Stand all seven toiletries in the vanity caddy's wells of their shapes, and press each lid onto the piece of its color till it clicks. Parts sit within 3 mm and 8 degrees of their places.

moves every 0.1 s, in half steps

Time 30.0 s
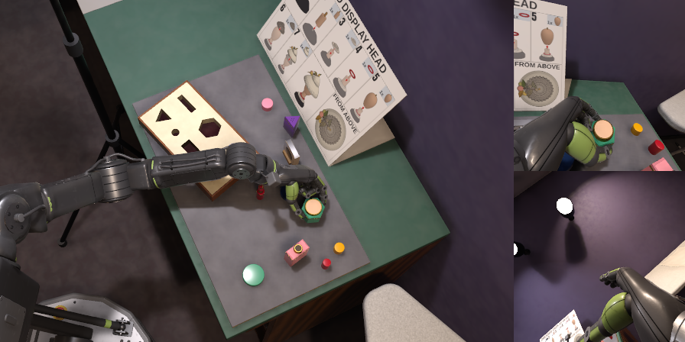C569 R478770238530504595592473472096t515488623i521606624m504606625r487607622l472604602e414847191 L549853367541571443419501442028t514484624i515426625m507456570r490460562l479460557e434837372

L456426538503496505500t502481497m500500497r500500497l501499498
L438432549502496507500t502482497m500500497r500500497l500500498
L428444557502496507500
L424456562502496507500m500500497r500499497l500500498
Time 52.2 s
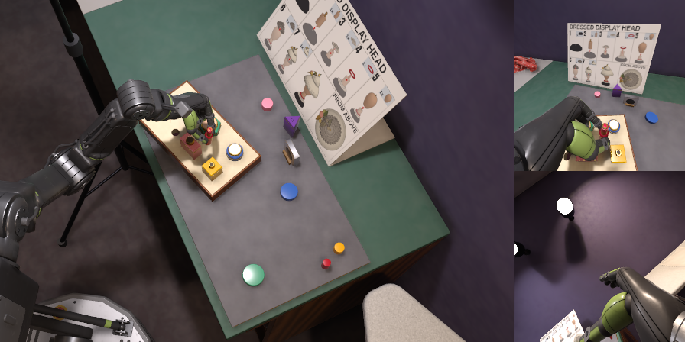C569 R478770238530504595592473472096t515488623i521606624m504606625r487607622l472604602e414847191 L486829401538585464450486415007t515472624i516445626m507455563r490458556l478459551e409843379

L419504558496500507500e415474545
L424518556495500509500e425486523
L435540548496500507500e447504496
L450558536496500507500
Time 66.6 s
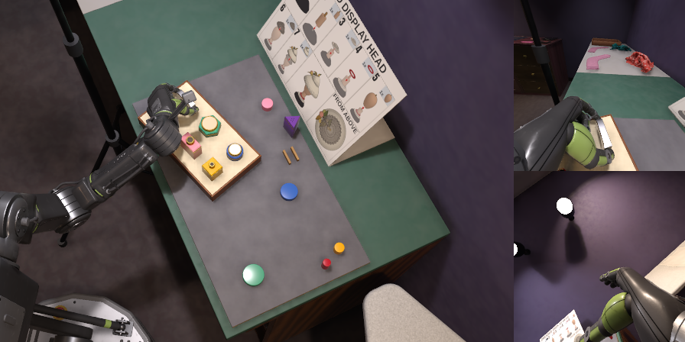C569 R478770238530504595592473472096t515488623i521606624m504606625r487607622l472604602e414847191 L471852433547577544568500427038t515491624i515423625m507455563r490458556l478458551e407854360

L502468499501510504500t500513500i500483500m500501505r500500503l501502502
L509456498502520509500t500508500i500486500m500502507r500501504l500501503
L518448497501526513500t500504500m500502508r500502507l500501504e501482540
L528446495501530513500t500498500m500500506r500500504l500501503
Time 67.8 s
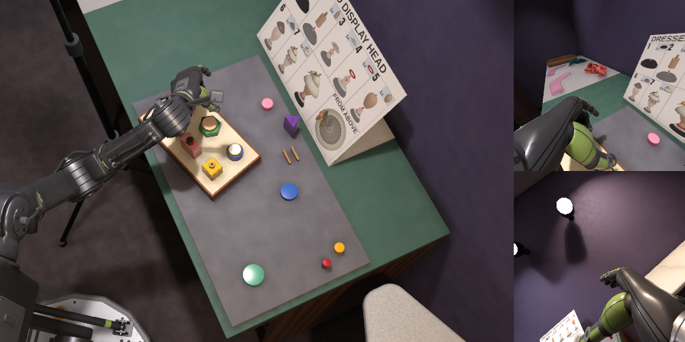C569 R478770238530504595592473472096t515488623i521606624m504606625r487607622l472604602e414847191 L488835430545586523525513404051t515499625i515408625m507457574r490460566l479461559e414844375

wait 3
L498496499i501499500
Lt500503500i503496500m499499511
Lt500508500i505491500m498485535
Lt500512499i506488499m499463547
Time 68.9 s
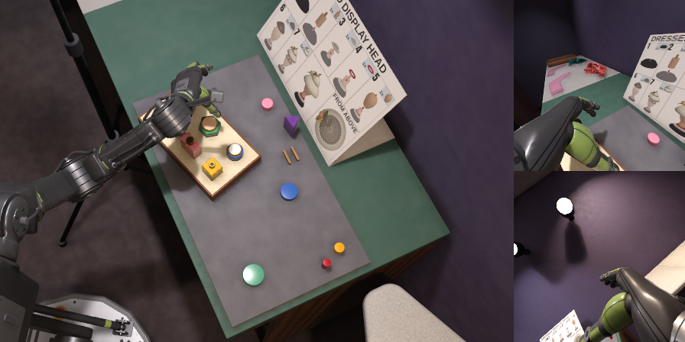C569 R478770238530504595592473472096t515488623i521606624m504606625r487607622l472604602e414847191 L488835430545586523525513404096t515511623i523394624m506401626r490460566l479461560e414844375

hold
hold
hold
L503488497499508504500t500488501i500512501m500512499
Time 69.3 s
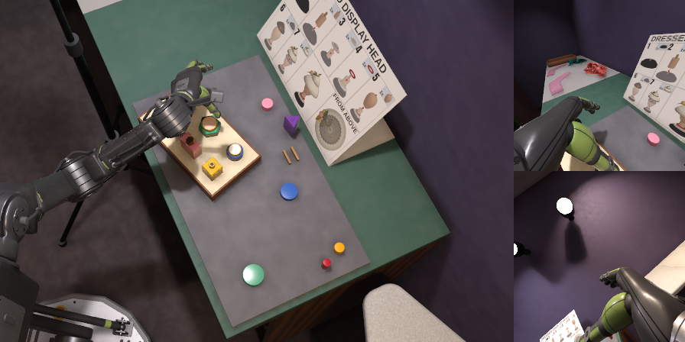C569 R478770238530504595592473472096t515488623i521606624m504606625r487607622l472604602e414847191 L488835430545586523525513404096t515512623i523394624m506394626r490460566l479461560e414844375

L511478497500514506500t500487501e504484522
L528474495502522509500t500486501i500512500m500511500
L543476494501530513500i500510499m500512500
L552480492502532515500i500512500m500512500
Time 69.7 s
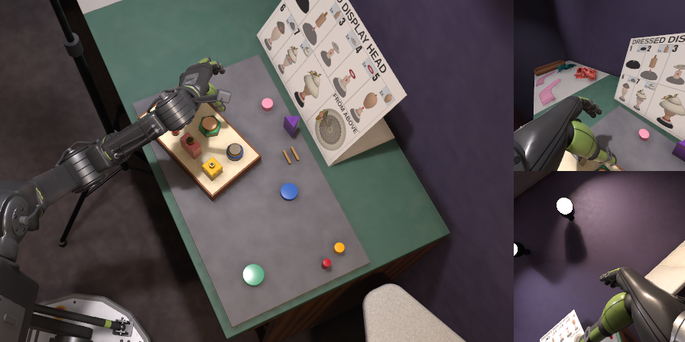C569 R478770238530504595592473472096t515488623i521606624m504606625r487607622l472604602e414847191 L495831429542589516508515401072t515496626i523410625m506408625r490460566l479461560e417840380

L557486491502532515500t500498498i500511500m500512500
L559492490502534515500t500492499i500506500m500505500
L557496489501534513500t500498500i501500500m501500500
L557500489501534513500t500495500i500503500m500503500l500500499
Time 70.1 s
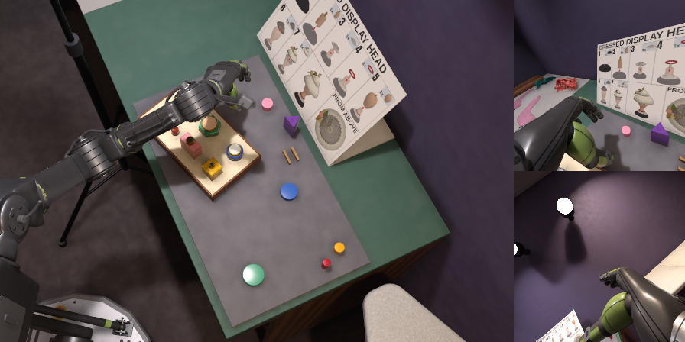C569 R478770238530504595592473472096t515488623i521606624m504606625r487607622l472604602e414847191 L507830427534594508481515403057t515491624i523420625m506418625r490460566l479461560e424833384

L557502489503532513500t500496500i500501500m500502500l500501500
L557504489503532513500
L557506489503534513500t500498500i500501500m500501500
L555510489503534513500t501493500i500504500m500504500r500500499l500499499
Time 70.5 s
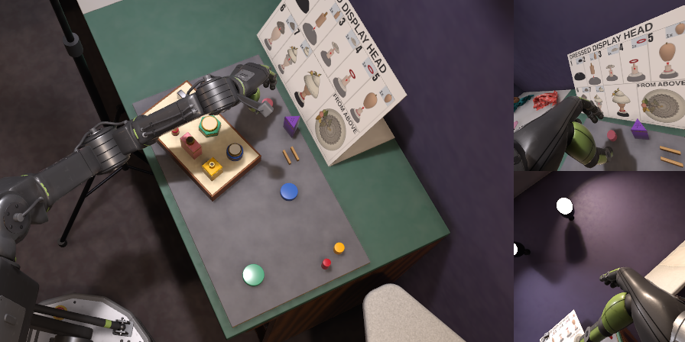C569 R478770238530504595592473472096t515488623i521606624m504606625r487607622l472604602e414847191 L520832425524597503456513411052t515488624i523421625m506420625r490460566l479461560e432826386

L555514489502532515500t500499500i501500500m501500500r500500501l500499500
L553518488500532515500t500499500i500499500m500499500
L551520489501534513500r500500501
L546528490503534513500
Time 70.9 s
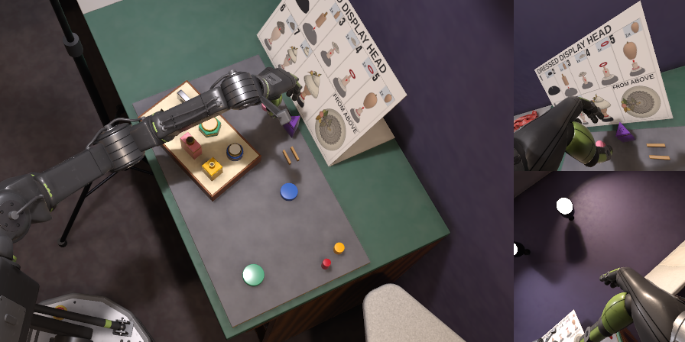C569 R478770238530504595592473472096t515488623i521606624m504606625r487607622l472604602e414847191 L530836423514599499437508423049t515485624i524422625m506421625r490460566l478461559e441819384

L540532491503530513500
L527534491501526511500
L514530494502520507500
L503524497501512504500
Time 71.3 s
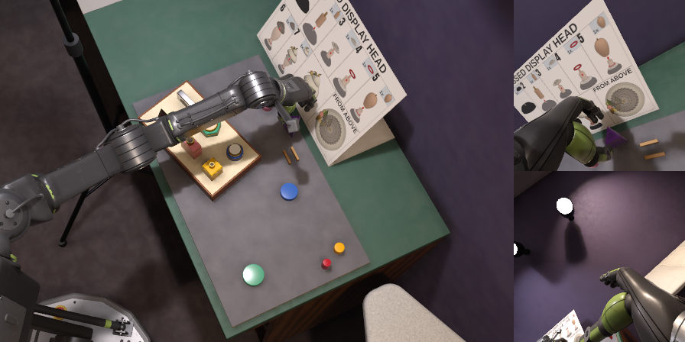C569 R478770238530504595592473472096t515488623i521606624m504606625r487607622l472604602e414847191 L538844422503600499420502440050t515485624i524421625m506421625r490460566l478461560e447814382

L499516498
L499508498500502500500
hold
L499498498
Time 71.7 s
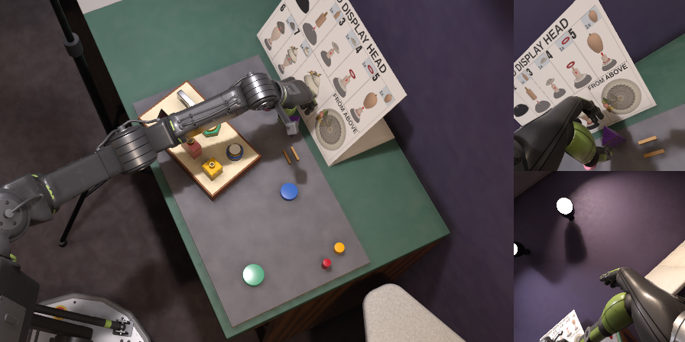C569 R478770238530504595592473472096t515488623i521606624m504606625r487607622l472604602e414847191 L539847422502600498418501442050t515485624i524421625m506421625r490460566l478461560e448815381

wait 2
L497496497
hold
L496498499t500495500i500505500m500505500
L498506499
L499514498t500495500i500505500m500505500
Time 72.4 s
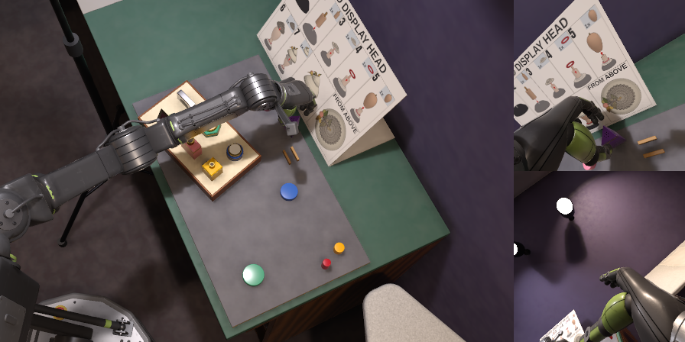C569 R478770238530504595592473472096t515488623i521606624m504606625r487607622l472604602e414847191 L538848422502600498419501442043t515482624i524425625m506424625r490460566l478461560e448815381

L499518498501502498500t500496500i500505500m500505500
L497520497t500496500i500505500m500505500
L497518497t500496500i500505500m500505500
L499512498t500496500i500505500m500505500
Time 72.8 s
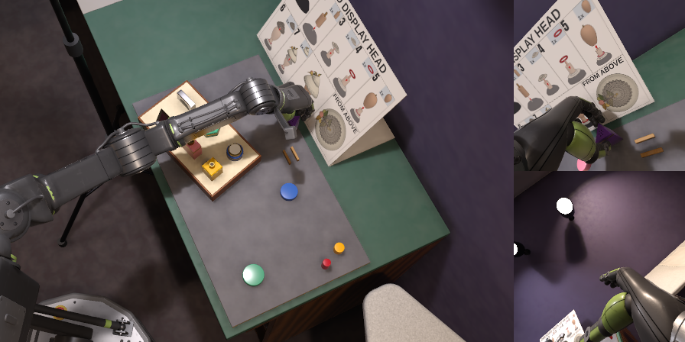C569 R478770238530504595592473472096t515488623i521606624m504606625r487607622l472604602e414847191 L539853422503600498418501443033t515478625i524431625m506430625r490460566l478461560e447817380

L498506499t500495500i500505500m500505500
Lt500495500i500505500m500505500
L497498497t500495500i500505500m500505500
Lt500495500i500505500m500505500
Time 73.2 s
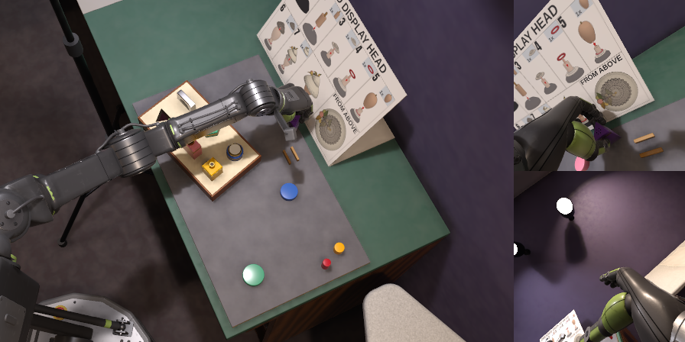C569 R478770238530504595592473472096t515488623i521606624m504606625r487607622l472604602e414847191 L539854422503600498418501443023t515473625i524436625m506435625r490460566l478461560e447817380

Lt500500499i500500499m500505500
L498498499i500499500m500506500
Lm500506500
Lt500499500m500507499
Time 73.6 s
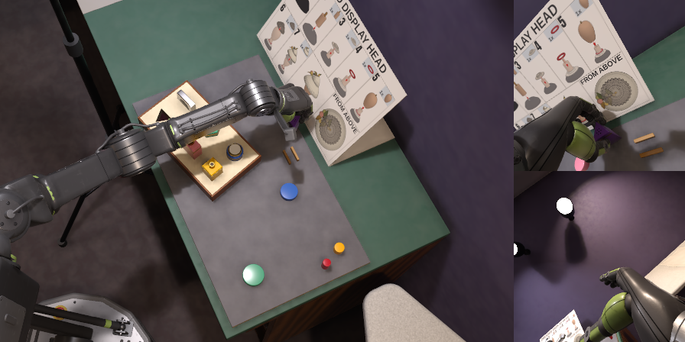C569 R478770238530504595592473472096t515488623i521606624m504606625r487607622l472604602e414847191 L539854422503600498418501443022t515475624i524436626m506440626r490460566l478461560e447817380

Lt499500500m500505499
Lt500494499i499503499m500503498r500500499
Lt501489497i499506498m500504497r500500497l500500498
Lt501485497i499507498m500505497l501500497
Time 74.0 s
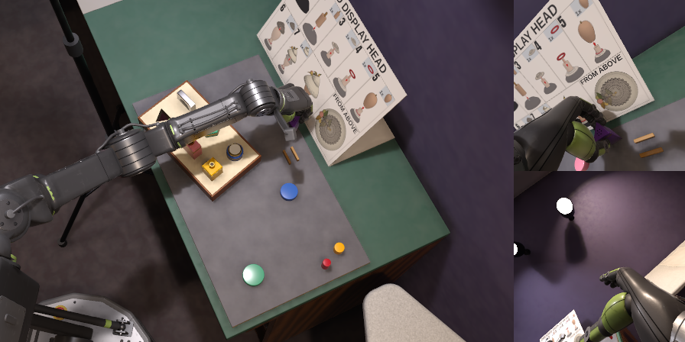C569 R478770238530504595592473472096t515488623i521606624m504606625r487607622l472604602e414847191 L539854422503600498418501443020t515474624i524437625m506442626r490460565l478461559e447817380

Lt500488498i499505499r500500497
Lt500491498i499504499m500504498r500500497l501499498
L496492499t500492498r500500497l501500498
L494476498502504501500r500500497l500500498
